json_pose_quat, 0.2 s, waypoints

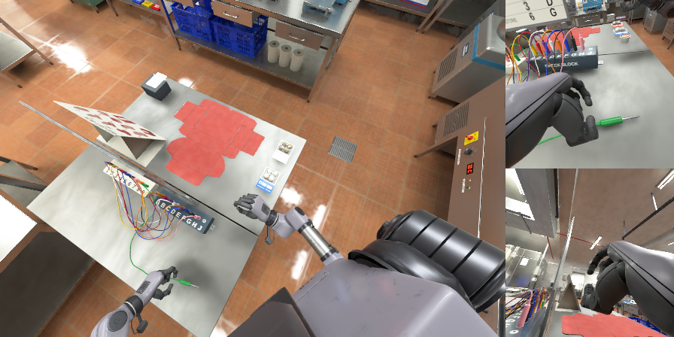R 334 -35 175, 73 63 -28, 44 -10 89, 8, tips 15 30 108, 22 63 109, 5 43 74, -11 40 66, -27 38 60. L 242 338 43, -31 -29 -91, -77 64 5, 8, tips 15 -30 108, 22 -63 109, 5 -44 74, -11 -40 66, -27 -38 59. Base. Head -34 69. Camera 206 -32 861, 30 -20 -93, -57 -82 0
{"right": {"position": [0.334, -0.035, 0.175], "rotation": [0.144, 0.463, 0.654, 0.581], "gripper": 0.008, "thumb": [0.015, 0.030, 0.108], "index": [0.022, 0.063, 0.109], "middle": [0.005, 0.043, 0.074], "ring": [-0.011, 0.040, 0.066], "little": [-0.027, 0.038, 0.060]}, "left": {"position": [0.242, 0.338, 0.043], "rotation": [0.205, 0.418, -0.882, 0.067], "gripper": 0.008, "thumb": [0.015, -0.030, 0.108], "index": [0.022, -0.063, 0.109], "middle": [0.005, -0.044, 0.074], "ring": [-0.011, -0.040, 0.066], "little": [-0.027, -0.038, 0.059]}, "base": [0.000, 0.000, 0.000], "head": [-0.601, 1.201]}

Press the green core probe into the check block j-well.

{"right": {"position": [0.333, -0.034, 0.175], "ring": [-0.012, 0.041, 0.066], "little": [-0.027, 0.038, 0.059]}, "left": {"position": [0.241, 0.340, 0.032], "rotation": [0.207, 0.418, -0.882, 0.065], "gripper": 0.009, "little": [-0.027, -0.038, 0.060]}}
